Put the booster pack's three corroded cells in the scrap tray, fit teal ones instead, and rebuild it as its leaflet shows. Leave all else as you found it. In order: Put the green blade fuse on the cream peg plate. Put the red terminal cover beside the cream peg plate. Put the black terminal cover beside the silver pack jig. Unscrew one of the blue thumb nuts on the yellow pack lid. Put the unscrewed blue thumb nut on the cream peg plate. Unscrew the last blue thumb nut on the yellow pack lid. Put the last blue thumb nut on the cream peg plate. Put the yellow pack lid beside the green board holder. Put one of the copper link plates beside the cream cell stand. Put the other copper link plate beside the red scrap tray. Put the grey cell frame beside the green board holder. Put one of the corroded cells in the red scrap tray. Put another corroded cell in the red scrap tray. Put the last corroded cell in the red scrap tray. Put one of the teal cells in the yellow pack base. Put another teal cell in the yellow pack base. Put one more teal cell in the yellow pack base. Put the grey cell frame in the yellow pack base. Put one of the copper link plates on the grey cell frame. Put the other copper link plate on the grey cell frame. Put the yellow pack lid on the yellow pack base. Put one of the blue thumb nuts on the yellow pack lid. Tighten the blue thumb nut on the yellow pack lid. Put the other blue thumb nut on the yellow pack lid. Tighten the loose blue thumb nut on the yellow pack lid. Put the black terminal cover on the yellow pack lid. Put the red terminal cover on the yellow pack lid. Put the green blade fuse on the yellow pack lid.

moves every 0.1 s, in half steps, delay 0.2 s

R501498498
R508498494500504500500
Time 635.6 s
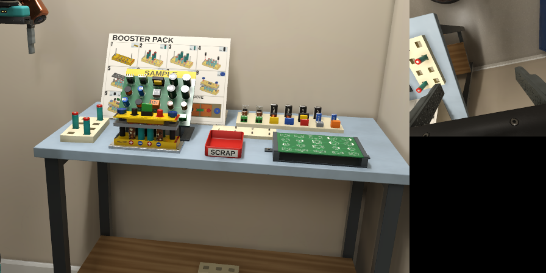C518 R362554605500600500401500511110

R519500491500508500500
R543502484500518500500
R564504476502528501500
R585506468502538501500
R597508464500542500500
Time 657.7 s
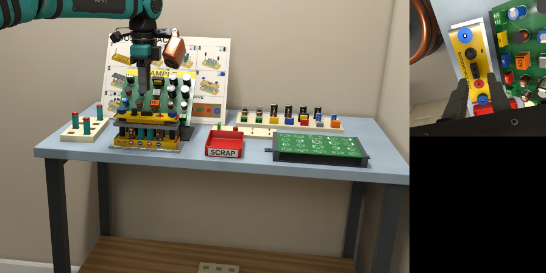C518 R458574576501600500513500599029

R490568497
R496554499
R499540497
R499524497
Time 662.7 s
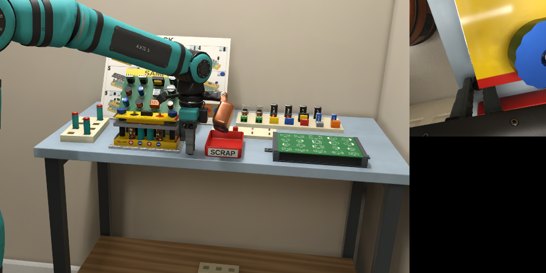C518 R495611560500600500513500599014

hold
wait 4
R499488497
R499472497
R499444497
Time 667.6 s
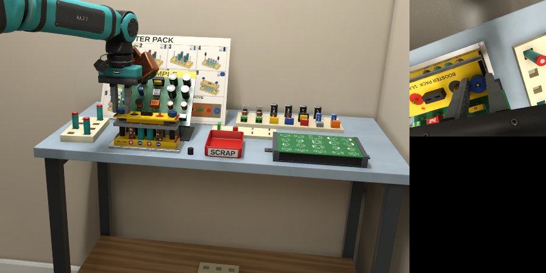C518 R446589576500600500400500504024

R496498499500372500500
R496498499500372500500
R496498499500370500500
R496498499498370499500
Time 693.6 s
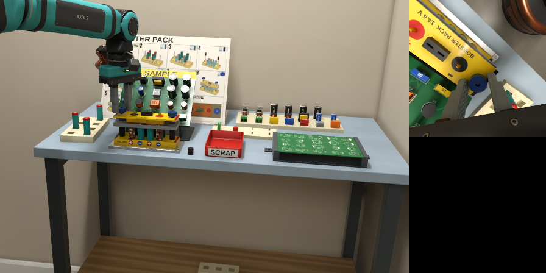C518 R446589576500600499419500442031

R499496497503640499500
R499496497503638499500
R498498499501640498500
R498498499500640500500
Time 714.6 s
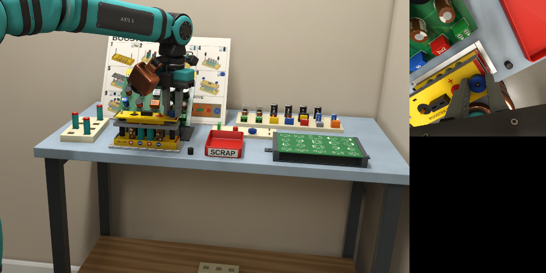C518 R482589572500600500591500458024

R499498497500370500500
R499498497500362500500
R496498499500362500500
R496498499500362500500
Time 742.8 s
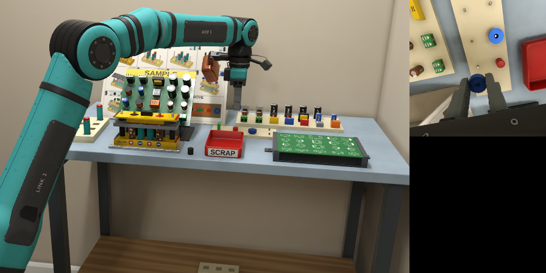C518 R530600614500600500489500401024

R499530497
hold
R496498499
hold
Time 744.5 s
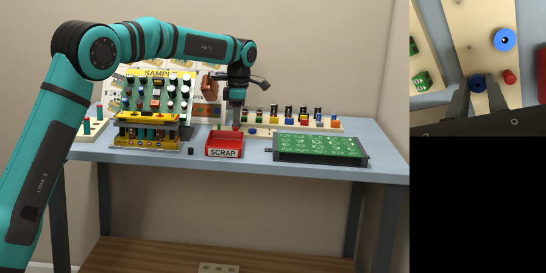C518 R530610614500600500489500401025

hold
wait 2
R498488499
R498474499
R497446497
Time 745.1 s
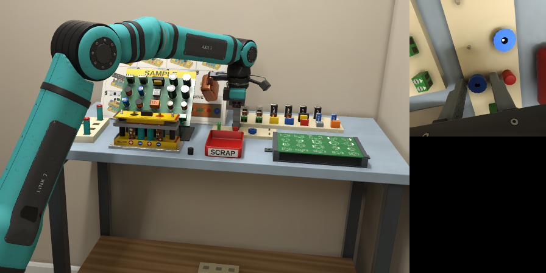C518 R530609614500600500489500401036

R497414491
R494402467
R489412427
R484438392
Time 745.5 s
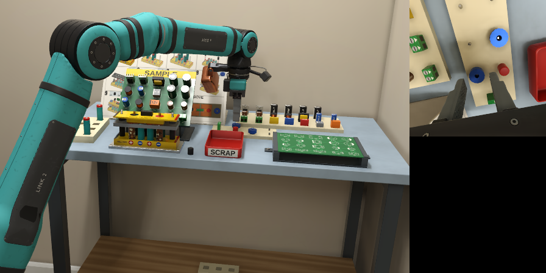C518 R530598612500600500489500401036

R475456373
R460464374
R435468387
R409466410500502500492
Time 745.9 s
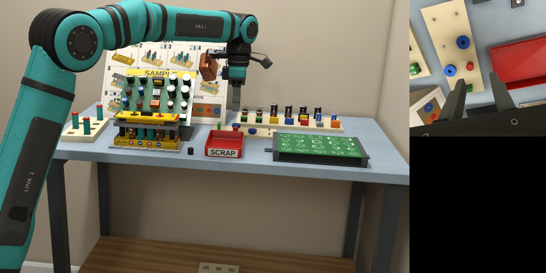C518 R526589593500600500489500401036

R386468437
R372468460
R364472474
R362472480
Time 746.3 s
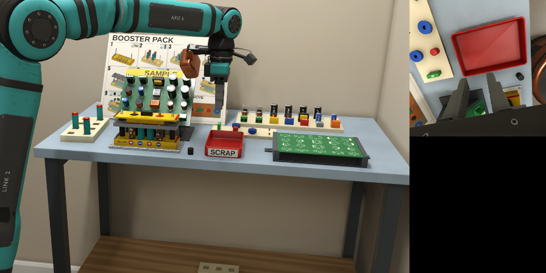C518 R506583580500600500488500401028

R361472481
R364472480500500500500
R363470482
R371484483
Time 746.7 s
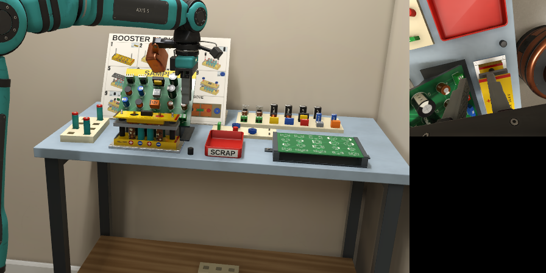C518 R486580577500600500488500401028

R389504486
R420532487
R456550493
R482556497
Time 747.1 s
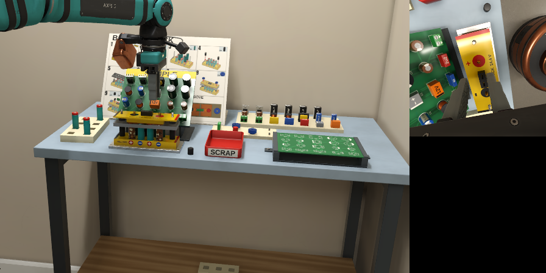C518 R466580574501600500488500401028

R496550499
R498534499
R499518497
hold
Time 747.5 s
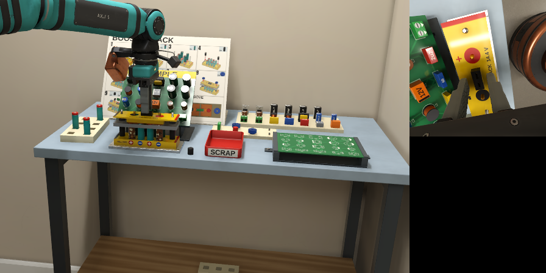C518 R464589574500600500488500401028

hold
hold
R498498499500500500472
hold
hold
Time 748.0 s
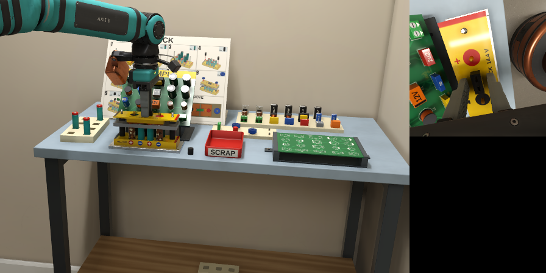C518 R464590574500600500488500401024

hold
R499498497
hold
hold
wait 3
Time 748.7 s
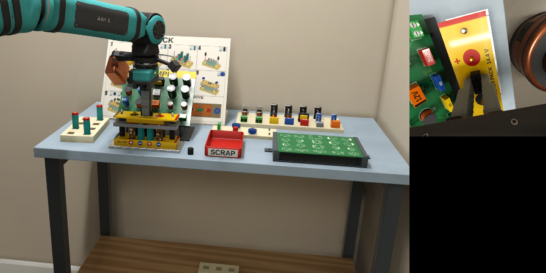C518 R464590574500600500488500401013

hold
R499484497
R501466498
R501434498
R509414497
R540422492
R578450487
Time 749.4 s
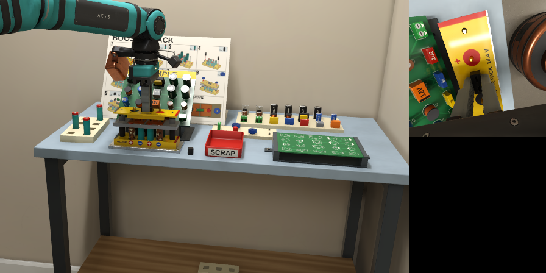C518 R464583574500600500488500401013

R610486484
R623508482
R627518481
R626522481
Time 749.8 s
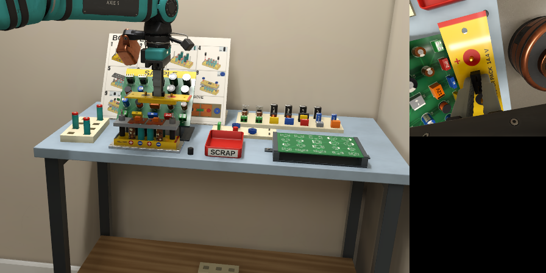C518 R478576572500600500488500401013

R626520481
R626522481
R626520481
R626522481
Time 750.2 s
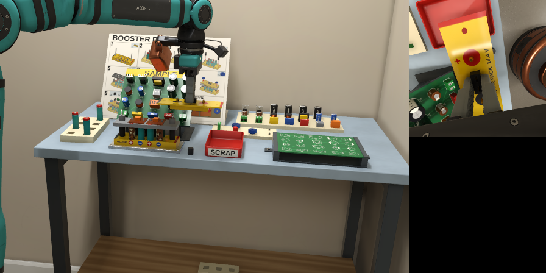C518 R500580570499600500488500401013

R625520483
R625522483
R626520481
R626520481
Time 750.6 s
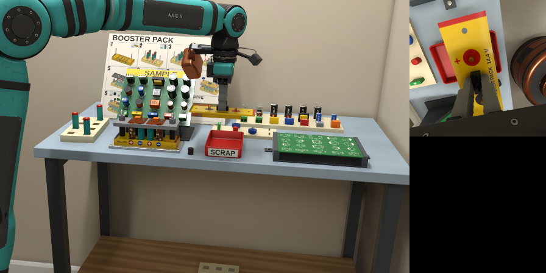C518 R522584567499600500488500401013

R626520481
R625520483
R626520481
R623520482
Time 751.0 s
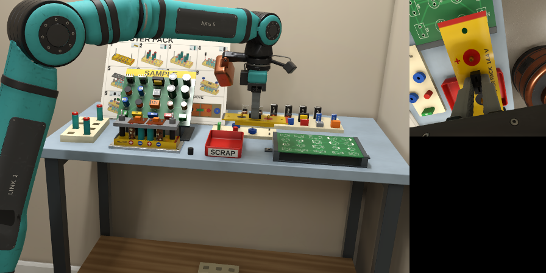C518 R544588564500600500488500401013

R617522482
R605524485
R573528487
R542530492
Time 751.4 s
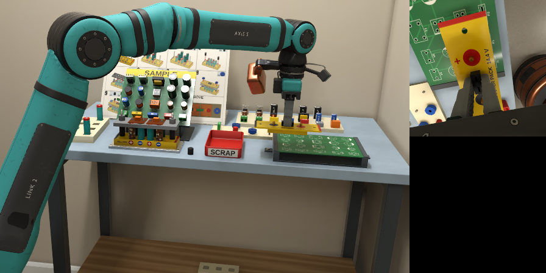C518 R565592561500600500488500401013

R514520496
R501510498
hold
hold
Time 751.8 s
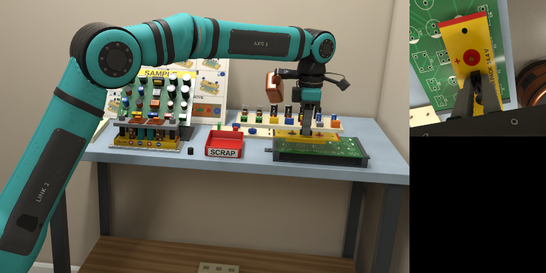C518 R573597560500600500488500401013

hold
hold
hold
R498494499
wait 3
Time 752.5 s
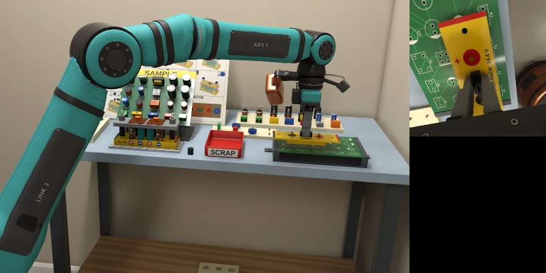C518 R573597560500600500488500401013

R496504499
R496512499500502500500
R498518499
R498518499
hold
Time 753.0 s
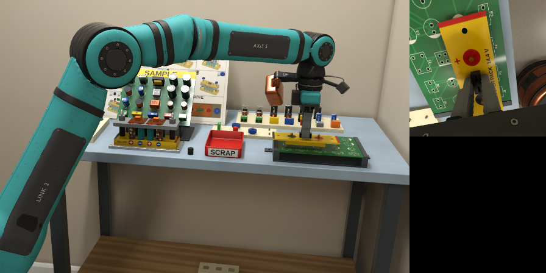C518 R573600561500600500487500401013

hold
hold
hold
R499498497500500500515
hold
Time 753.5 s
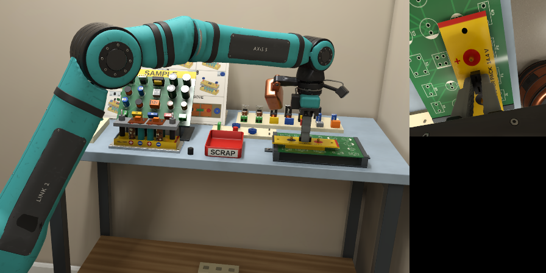C518 R572601561500600500487500401013

hold
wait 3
R498494499
R496480499
R492464500
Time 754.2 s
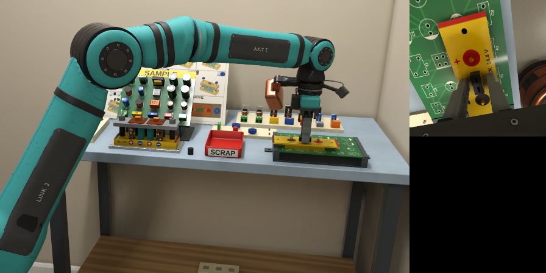C518 R573601561500600500487500401028

R466446502
R435440507
R398450512
R374468515
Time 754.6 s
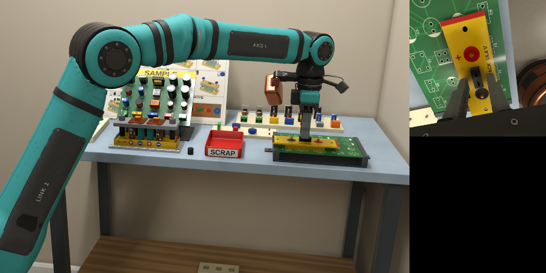C518 R570595561500600500487500401028

R362482517
R360486517
R360486517
R361488515500500500497
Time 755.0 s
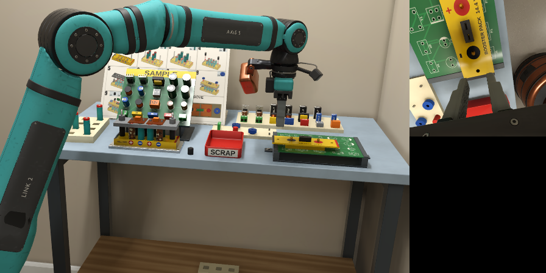C518 R549590564500600500487500401028

R360488517
R360488517
R360486517
R359486516
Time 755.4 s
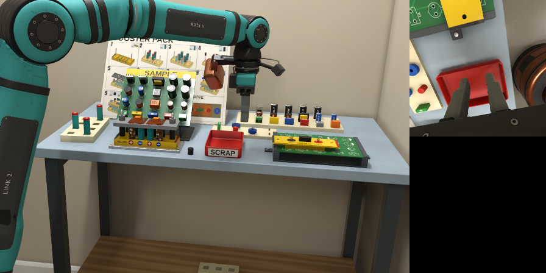C518 R523588567501600500487500401025

R359486516
R359486516
R360488517
R360486517
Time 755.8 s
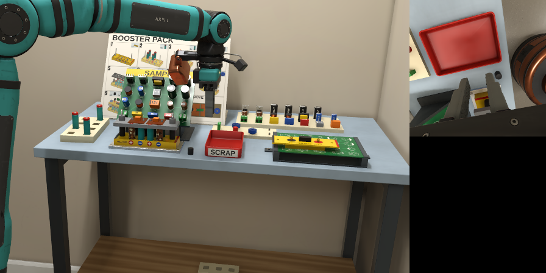C518 R502587570501600500487500401025

R360488517
R360488517
R362490517
R373498517
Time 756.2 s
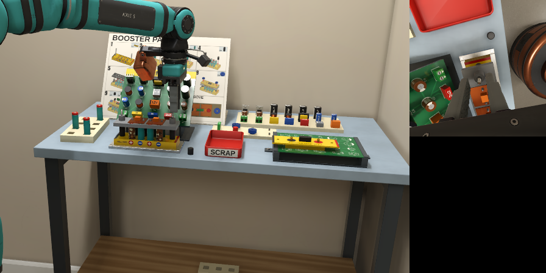C518 R478585573501600500487500401025

R411518510
R452540506
R485550500
R497546501
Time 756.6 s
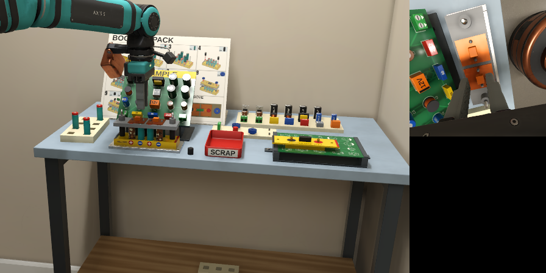C518 R458586575501600500487500401025

R499528497
hold
hold
hold
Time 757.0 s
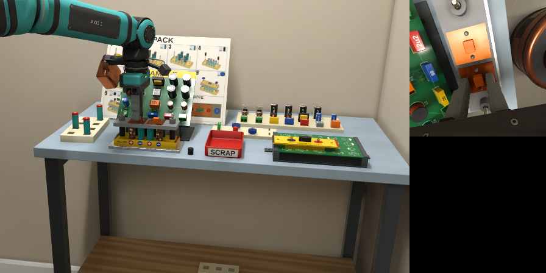C518 R458594575500600500487500401025

R498498499500500500475
hold
hold
hold
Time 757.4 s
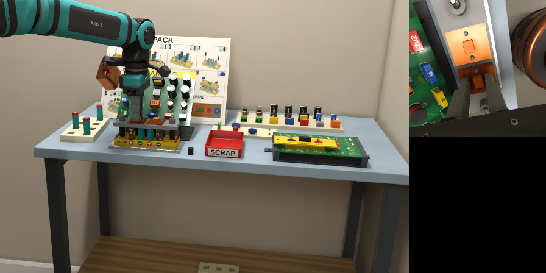C518 R458594575500600500487500401012

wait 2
R501484498
R499468497
R496438499
R488420498
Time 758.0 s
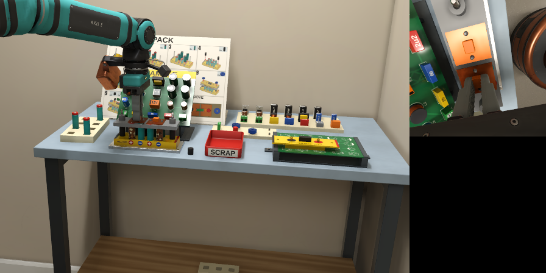C518 R458591575500600500487500401011

R458430499
R424456501
R394492502
R384514503
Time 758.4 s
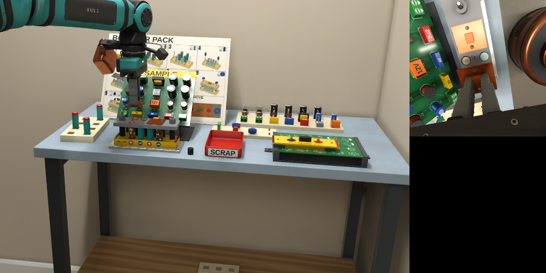C518 R452581576501600500487500401011

R397540501
R420558502
R454576500
R477584499
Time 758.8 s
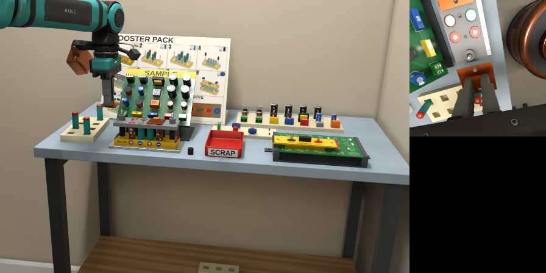C518 R433588576501600499487500401011

R494588498
R499584497
R501570498
R499552497
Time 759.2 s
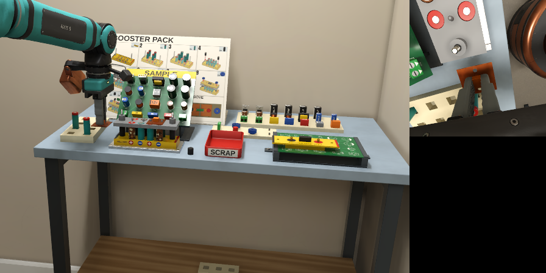C518 R432601576500600499487499401011

R499528497
hold
hold
hold
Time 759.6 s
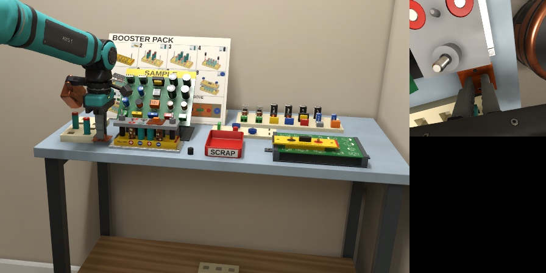C518 R432608576500600500487500401011

hold
hold
R501498498
R501500498
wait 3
R499504497502500501500
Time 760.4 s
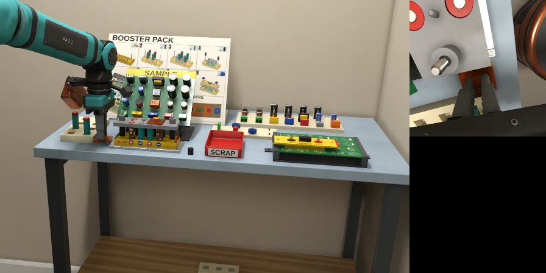C518 R432609576500600500487500401011

R499510496
R499516496
R501516498
R501512498
hold
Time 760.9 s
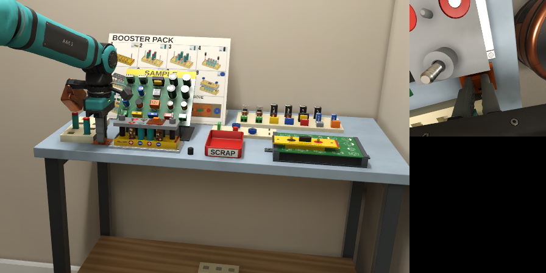C518 R432611576500600500487500401011

hold
hold
R498498499500498500514
hold
hold
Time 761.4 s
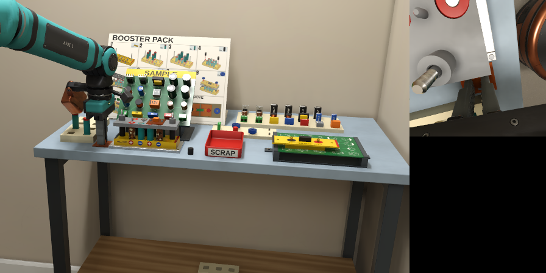C518 R432612576500600500487500401013

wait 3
R501494498
R501482498
R499462497
R499430497
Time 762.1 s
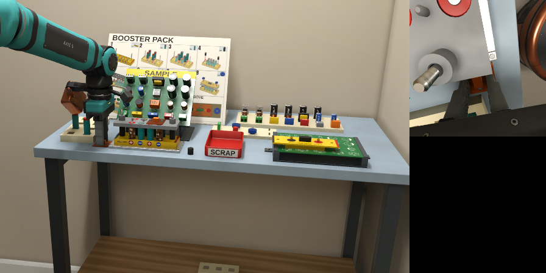C518 R432612576500600500488500401025

R501400498
R513380498
R531376495
R565398493
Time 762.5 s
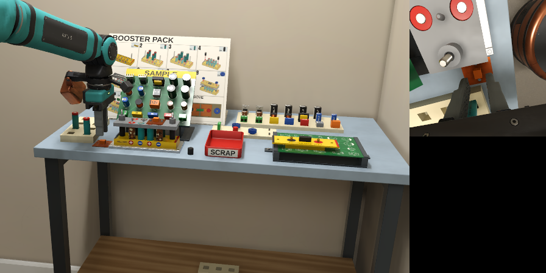C518 R432600576500600500488500401025

R599422491
R623444490
R631452489
R631460489
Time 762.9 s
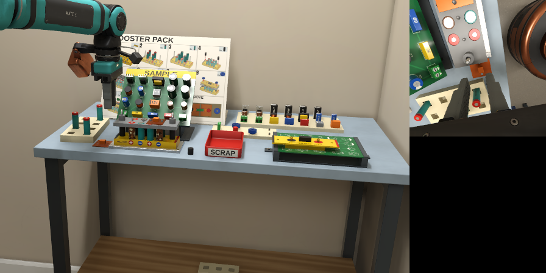C518 R444583575500600500488500401025

R623474488
R593514491
R557554493
R524576497
